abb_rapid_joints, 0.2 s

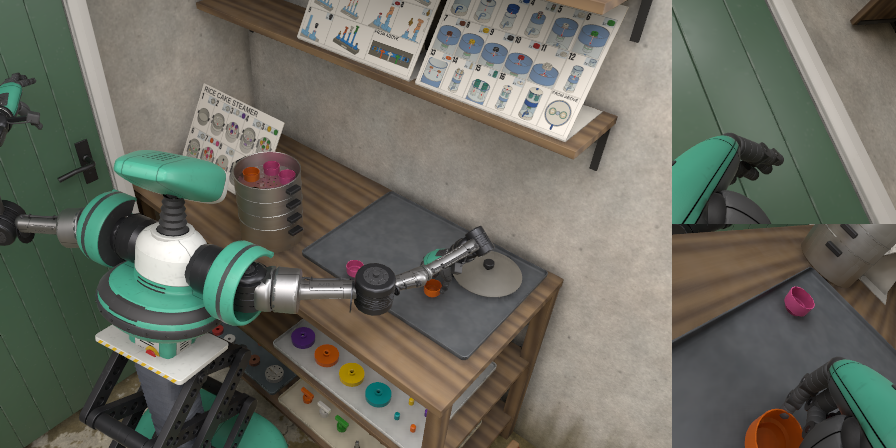R joints 100 66 -83 43 121 -103 -107, 505 -529 843, -2 -1 -100, 3 100 -1, 27, tips 15 17 124, 15 74 125, 6 44 66, -10 40 59, -21 40 53. L joints 123 115 -6 120 88 -105 34, 150 471 1309, 72 30 -62, -45 -48 -75, 96, tips 15 12 123, 21 -106 124, 4 -106 125, -13 -107 122, -28 -104 102. Torso joints 144. Base. Camera -699 -896 2052, 68 38 -63, 49 -87 0
T_ROB_R: MoveAbsJ [100.0,66.0,-83.0,42.9,121.2,-103.3,-106.7], vmax, fine, tool0;
T_ROB_R: g_MoveTo 26.7;
T_ROB_R: Set_thumb [15.3,17.0,124.3];
T_ROB_R: Set_index [15.4,73.7,125.2];
T_ROB_R: Set_middle [6.4,43.8,66.3];
T_ROB_R: Set_ring [-9.6,40.1,58.5];
T_ROB_R: Set_little [-21.4,40.2,53.3];
T_ROB_L: MoveAbsJ [123.1,114.6,-6.3,120.4,87.9,-104.6,34.4], vmax, fine, tool0;
T_ROB_L: g_MoveTo 96.0;
T_ROB_L: Set_thumb [15.1,12.0,123.1];
T_ROB_L: Set_index [21.1,-105.7,124.2];
T_ROB_L: Set_middle [4.0,-106.2,125.3];
T_ROB_L: Set_ring [-12.5,-106.9,121.5];
T_ROB_L: Set_little [-28.1,-104.4,102.2];
Set_torso [143.9];
Set_base [0.0,0.0,0.0];

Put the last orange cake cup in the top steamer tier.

T_ROB_R: MoveAbsJ [103.3,66.0,-81.6,45.1,119.6,-106.8,-104.2], vmax, fine, tool0;
T_ROB_R: g_MoveTo 11.8;
T_ROB_R: Set_thumb [16.2,31.8,122.1];
T_ROB_R: Set_index [16.8,59.6,122.3];
T_ROB_R: Set_middle [6.4,43.8,63.3];
T_ROB_R: Set_ring [-9.7,40.9,57.1];
T_ROB_R: Set_little [-21.4,41.2,51.3];
T_ROB_L: MoveAbsJ [123.2,114.6,-6.4,120.4,87.9,-104.6,34.4], vmax, fine, tool0;
Set_base [0.0,0.1,0.0];
